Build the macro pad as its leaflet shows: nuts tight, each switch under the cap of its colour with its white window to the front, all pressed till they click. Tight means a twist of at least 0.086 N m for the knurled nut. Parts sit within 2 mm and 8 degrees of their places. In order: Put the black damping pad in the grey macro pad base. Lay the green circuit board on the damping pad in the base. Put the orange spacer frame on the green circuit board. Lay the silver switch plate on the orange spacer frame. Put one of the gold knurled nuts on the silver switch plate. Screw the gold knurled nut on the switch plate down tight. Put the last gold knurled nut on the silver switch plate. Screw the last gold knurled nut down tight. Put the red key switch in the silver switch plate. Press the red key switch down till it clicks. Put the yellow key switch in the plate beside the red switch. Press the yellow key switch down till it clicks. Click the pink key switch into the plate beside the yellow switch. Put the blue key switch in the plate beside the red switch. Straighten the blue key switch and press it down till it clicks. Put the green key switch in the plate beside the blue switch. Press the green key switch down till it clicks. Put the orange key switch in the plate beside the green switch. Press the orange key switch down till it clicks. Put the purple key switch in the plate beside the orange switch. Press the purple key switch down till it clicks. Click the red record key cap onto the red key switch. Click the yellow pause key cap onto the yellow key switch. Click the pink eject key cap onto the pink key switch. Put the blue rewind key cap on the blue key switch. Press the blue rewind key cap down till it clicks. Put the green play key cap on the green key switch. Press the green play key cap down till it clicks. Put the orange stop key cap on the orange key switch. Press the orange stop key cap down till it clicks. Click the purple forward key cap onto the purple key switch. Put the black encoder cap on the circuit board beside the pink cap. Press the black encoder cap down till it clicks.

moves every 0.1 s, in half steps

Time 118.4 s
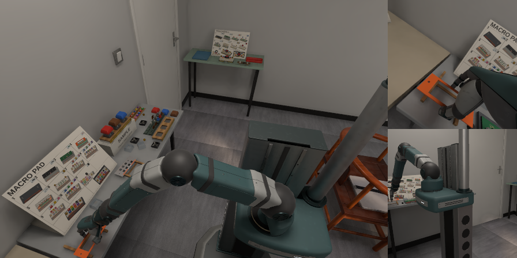C541 R394722337493598482404498527034t515513625i515580625m506544565e490611340

R504486495
R501494498
hold
hold
hold
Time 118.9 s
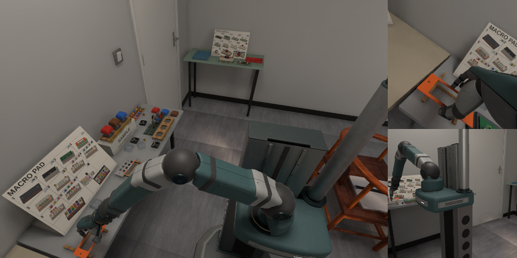C541 R395720336493598482404498527034t515513625i515580625m506544565e491609340

B497500500
B487500500
B472500500
B458500501
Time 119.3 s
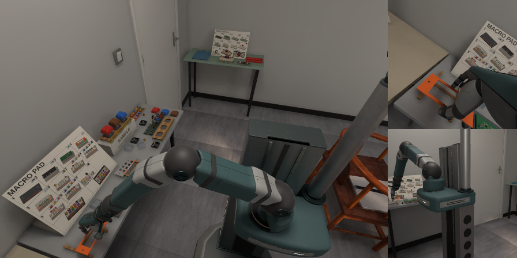C541 R396721342493598482404498527034t515513625i515580625m506544565e492609345

B448500502
B441500502
B437500501
B438500500
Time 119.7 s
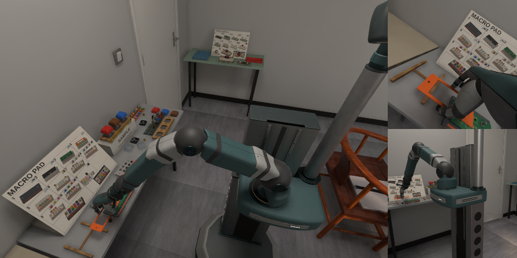C541 R402721364493598482404498527034t515513625i515580625m506544565e498609368

B443500500
B452500500
B463500500
B479500500
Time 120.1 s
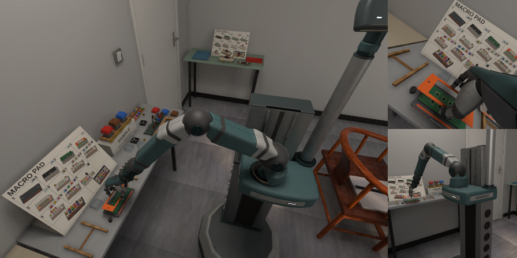C541 R407720385493598482404498527034t515513625i515580625m506544565e503609388

hold
hold
hold
hold
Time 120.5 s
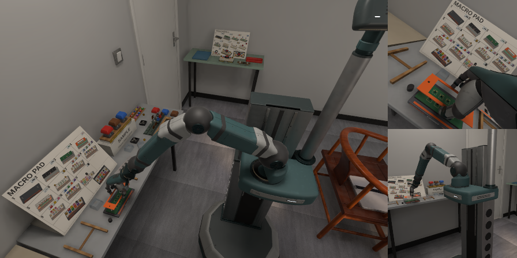C541 R407721385493598482404498526034t515513625i515580625m506544565e503609389

hold
Rt501507499m500501499
hold
hold
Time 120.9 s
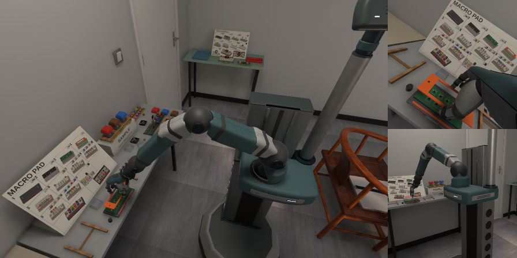C541 R407721386493598482404498527034t516513624i515580625m506544564e503609389

R500512500
R500524497
R500530497
R498524499
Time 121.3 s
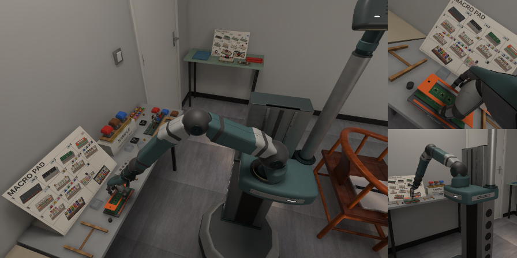C541 R407724386493598482404498527034t516513624i515580625m506545564e502612389

R500514500
hold
R500500500
hold
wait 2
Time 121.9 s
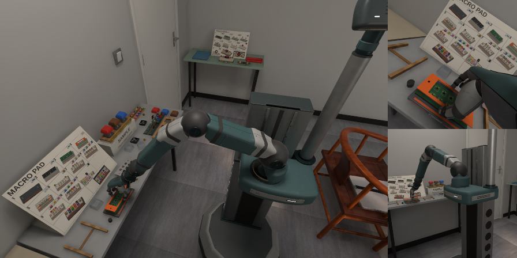C541 R407726386493598482404498527034t516513624i515580625m506545564e501613389

hold
R500504500
R498510499500498500500
R498512499
R501510498
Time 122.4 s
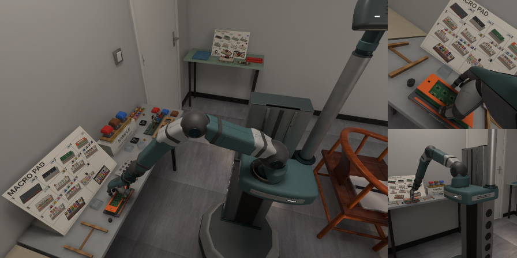C541 R406728385493598482403498526034t516513624i515580625m506545564e500614389

R503506500500500500500
hold
R500500500
hold
hold
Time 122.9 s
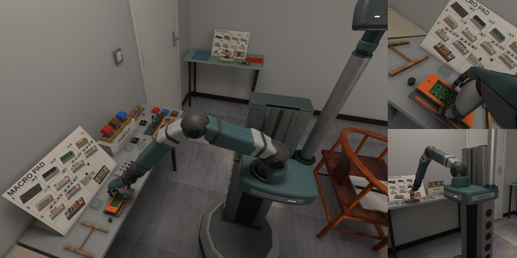C541 R407729385493598482403498526034t516513624i515580625m506545564e500615389

R500506500
R500512500
R500510500
R500504500
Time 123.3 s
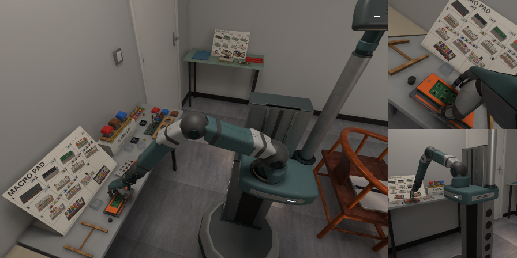C541 R407730385493598482403498526034t516513624i515580625m506545564e500616389

hold
hold
hold
Rt500505500i500495500
Rt500502500i500498500
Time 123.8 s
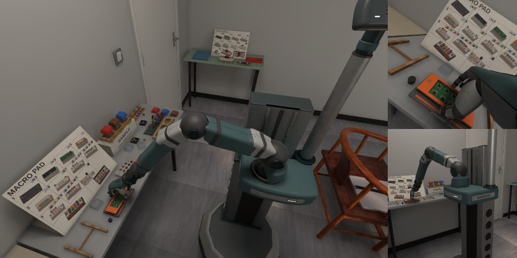C541 R407730385493598482403498526034t516513624i515580625m506545564e500616389

Rt500499500i500501500
Rt500497500i500503500
Rt500496500i500504500
hold
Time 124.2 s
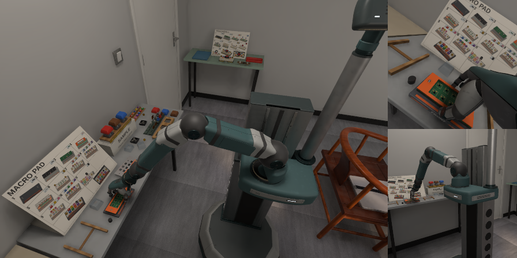C541 R407730385493598482403498526038t516511624i515583625m506545564e500616389

Rt500497500
hold
hold
hold
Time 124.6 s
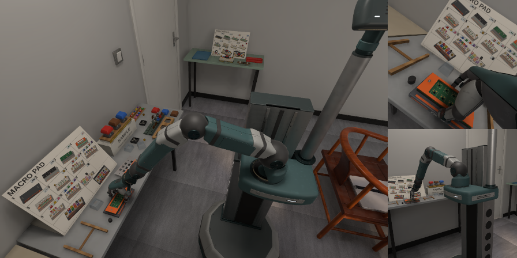C541 R407730385493598482403498526041t516508624i515584625m506545564e500616389

R500498500i500501500m500499504
R500492500t499501500m500500506
R500488500m500500506
R500484500m500500506
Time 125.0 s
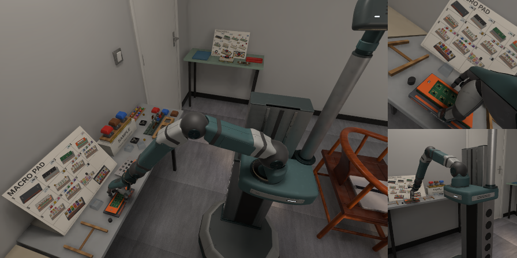C541 R407730385493598482403498526041t515508624i515585625m506544568e500615389

R500482500
R500484500m500499503
R500488500
R500492500m500500501
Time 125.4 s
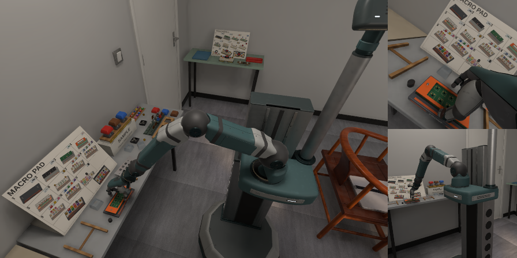C541 R407726385493598482403498526040t515509624i515585625m506543573e501613389

hold
hold
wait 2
R496500489498500499500t500499500
R492504475496500499500
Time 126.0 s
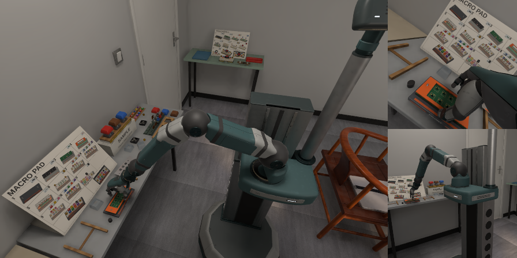C541 R406726385493598482403498526040t515509624i515585625m506544574e501613389

R489510467494502501500
R490514465494502501500
R492516470
R492516475497500500500
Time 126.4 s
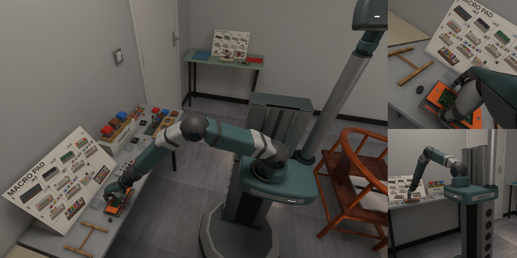C541 R404728378493597479404499527041t515508624i515585625m506544574e499616386

R496512486
hold
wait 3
Rt500502500i500498500
Rt500504500i500495500m500500498
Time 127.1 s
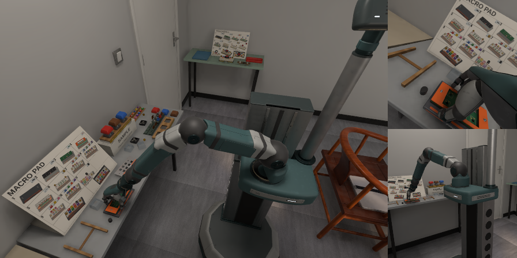C541 R404730376493597478404499527041t515508624i515585625m506544574e499618385

Rt500502500i500498500m499500500
Rt500504500i500496500m500500498
Rt500501500i500498500m500500501
Rt500503500i500496500m501500499
Ri500496500m500500498
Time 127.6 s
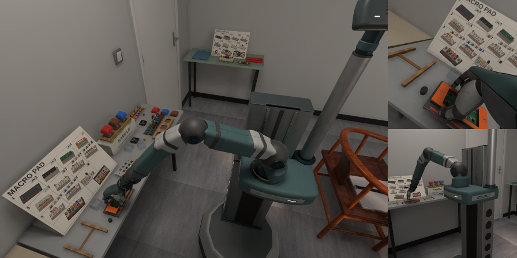C541 R404730376493597478404499527035t515511624i515581625m506544573e499618385

Rt500504500i500496500m500500497
Rm500500497
R500502500t501503500
Ri501498500
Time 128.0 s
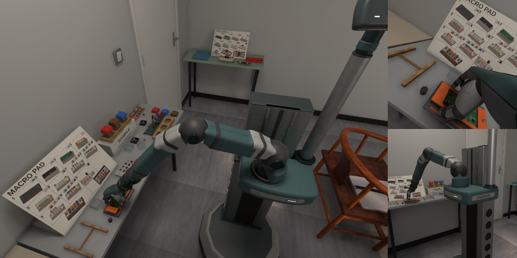C541 R404730376493597478404499527035t515512624i515580625m506544570e499618385

Rt500502500i500498500
Rm500500501
Rt500501500i500499500m500500502
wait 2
Rt500501500i500499500
Rt500501500i499500500m500500499
Rt500498500i500502500
Rt500496500i500504500
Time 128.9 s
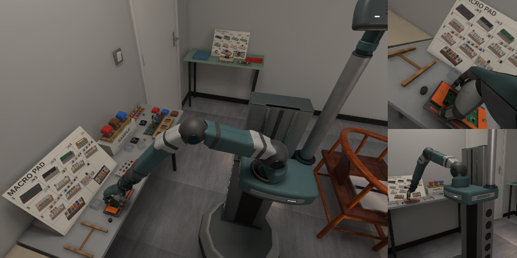C541 R404730376493597478404499527036t515511624i514581626m506544571e499618385

hold
Rt500498500i500503500m500500501
Rm500500502
R500498500m500500503
R500496500
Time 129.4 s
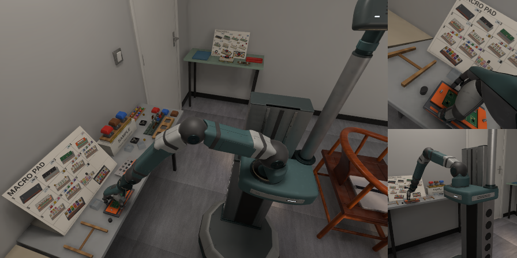C541 R404730376493597478404499527041t515508624i515585626m506544572e499618385

R500492500t500501500m500500502
R500486500
R500482500
R500482500
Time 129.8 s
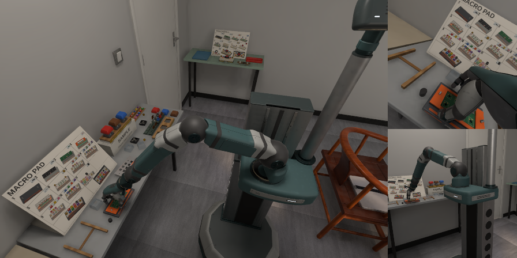C541 R404727376493597478404499527041t515508624i515585626m506544574e500616385

R500486500
R500490500
hold
hold
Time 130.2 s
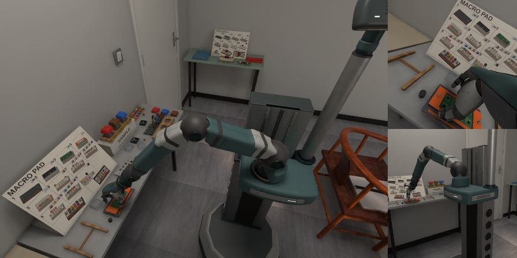C541 R404725376493597478404499527040t515509624i515585626m506544574e500615385

hold
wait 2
R501482506
R499466520501502498500
R498470556504504498500
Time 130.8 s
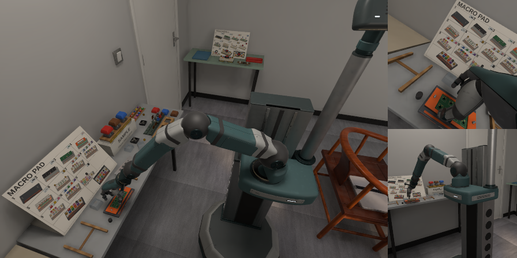C541 R404721379493597478404500528040t515509624i515585626m506544574e501613386

R495486587508504499500
R494498607510506498500
R494500613510506498500
R495498615510506498500
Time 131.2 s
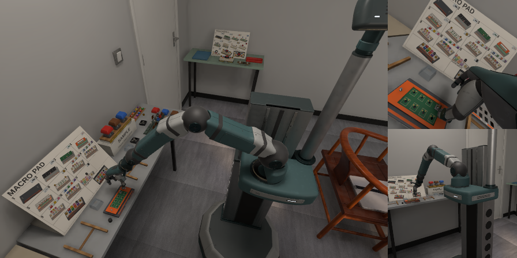C541 R402720398494599484405499531040t515509624i515585626m506544574e501613395

R496498617511504499500
R493496617511504499500
R495498615510504498500
R494498613508506496500
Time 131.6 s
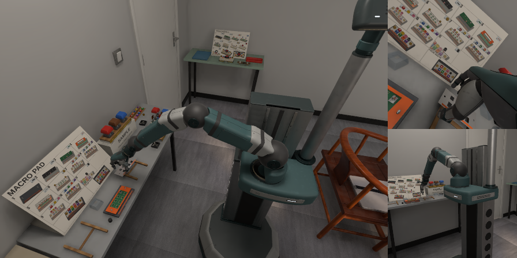C541 R401720425495600492406498534040t515509624i515585626m506544574e501616405

R496498604508504496500
R498498584507502498500
R500498560506502499500
R499500533
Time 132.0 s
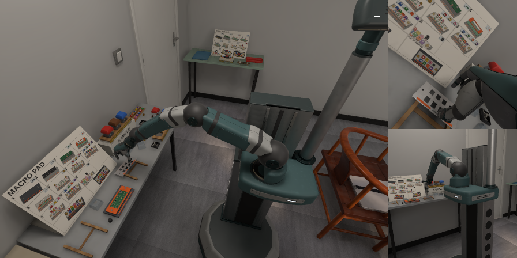C541 R401720439497600496407499536040t515509624i515585626m506544574e501621412

hold
R500500503
hold
hold
hold
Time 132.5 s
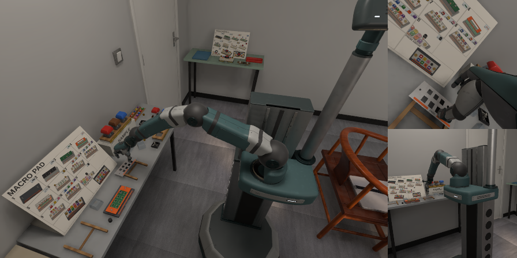C541 R400720441497600497407498536040t515509624i515585626m506544574e501621412

hold
R501514498
R503530497
R502544494
R502546494
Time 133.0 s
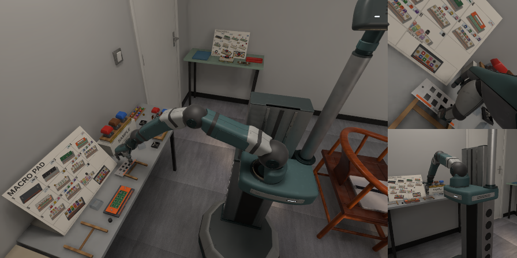C541 R401725440497600497407498536040t515509624i515585626m506544574e500624412

R504538495
R501528498
R501522498
R500518500
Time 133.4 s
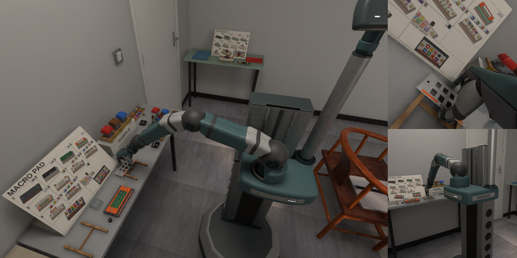C541 R401732440497600496407498536040t515509624i515585626m506544574e499628413

R500510500
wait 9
R500502500
hold
hold
hold
hold
Rt500504500i500496500
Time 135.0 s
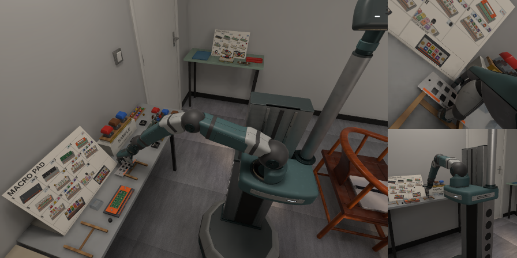C541 R401733440497600496407498536040t515509624i515585626m506544574e499629413

hold
Ri500496500
Rt500504500i500496500
Rt500504500i500496500
Rt501500500i500499500
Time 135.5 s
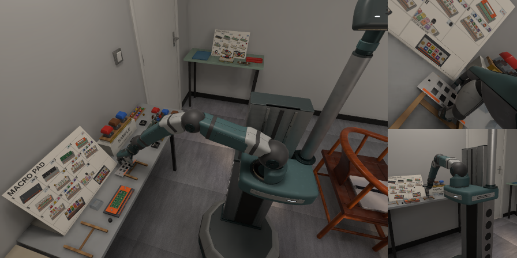C541 R401733440497600496407498536036t515510624i515580626m506544574e499629413

Rt501504500i501496500m500500499
Rt501505500m500500497
Rt501507500i501495499
Rt500507500i500495499m500500497
Rm500500497
Rm500500497
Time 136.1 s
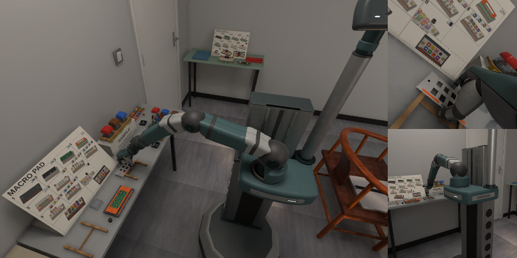C541 R401733440497600496407498536035t515511625i515578625m506544571e499629413

Rm500500497
Rm500500497
R500500500
R500498500
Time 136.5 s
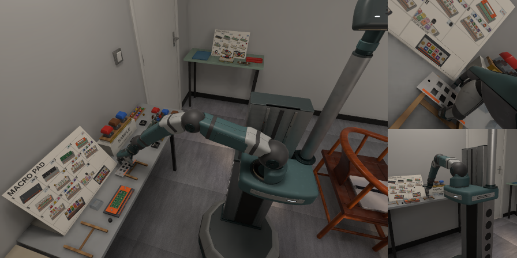C541 R401733440497600496407498536035t515511625i515578625m506544566e499629413

R500494500
R500490500
R500490500
hold
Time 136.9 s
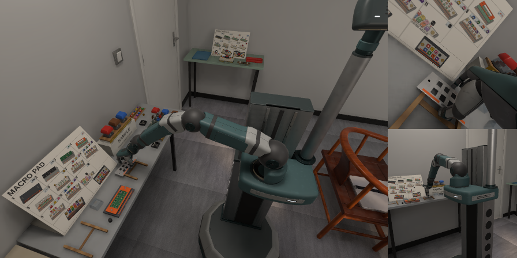C541 R401732440497600497407498536035t515511625i515578625m506544566e499628413

hold
hold
hold
hold
R500478500
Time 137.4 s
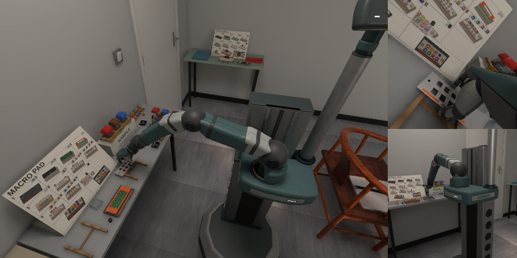C541 R401732440497600497407498536035t515511625i515578625m506544566e499628413

R503456497
R517444483500498500500
R535450461500494497500
R552468444501492496500
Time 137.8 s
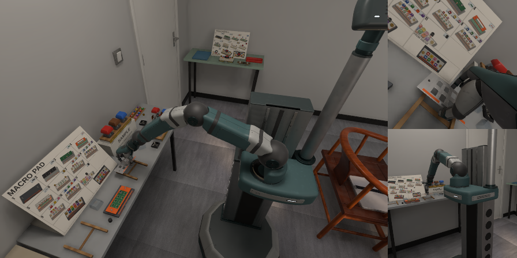C541 R405722436497600497406498534035t515511625i515578625m506544566e502618411

R560488438501490496500
R552498444501492498500
R536500457501494498500
R519500477500496497500
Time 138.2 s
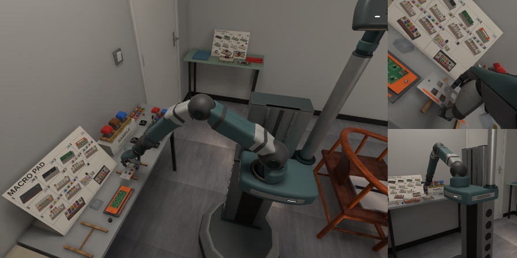C541 R415720425498600498404499529035t515511625i515578625m506544566e506607406

hold
hold
hold
hold
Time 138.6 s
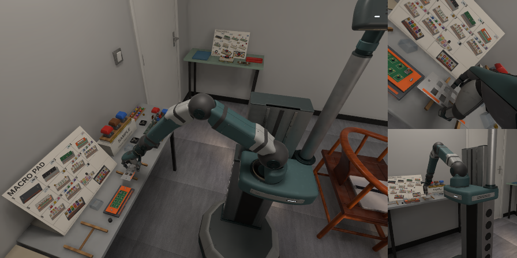C541 R416720424499600497404500528035t515511625i515578625m506544566e507607405

B504500500
B515500500
B530500500
B544500500
